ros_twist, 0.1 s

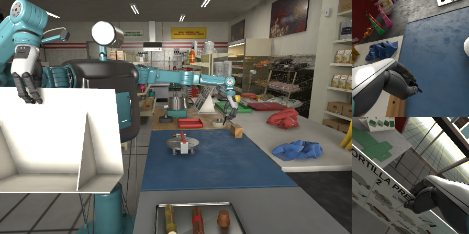R 459 -457 408, -18 21 -96, 65 -71 -28, 0, tips 14 40 124, 24 52 125, 6 52 125. L 406 639 156, -37 -14 -92, -92 17 34, 10, tips 15 -35 124, 23 -60 125, 6 -60 125. Base. Camera 1170 -686 504, -65 72 -23, 74 67 -1

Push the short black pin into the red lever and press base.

right_twist: {linear: {x: 0.000, y: 0.000, z: 0.000}, angular: {x: 0.00, y: 0.00, z: 0.00}}
right_gripper: {position: 0.000}
right_thumb: {thumb_x: 0.000, thumb_y: 0.000, thumb_z: 0.000}
right_index: {index_x: 0.000, index_y: 0.000, index_z: 0.000}
right_middle: {middle_x: 0.000, middle_y: 0.000, middle_z: 0.000}
left_twist: {linear: {x: -0.031, y: -0.183, z: -0.001}, angular: {x: 0.05, y: 0.44, z: -0.98}}
left_gripper: {position: 0.000}
left_thumb: {thumb_x: 0.000, thumb_y: 0.000, thumb_z: 0.000}
left_index: {index_x: 0.000, index_y: 0.000, index_z: 0.000}
left_middle: {middle_x: 0.000, middle_y: 0.000, middle_z: 0.000}
cmd_vel: {linear: {x: 0.000, y: 0.000}, angular: {z: 0.00}}
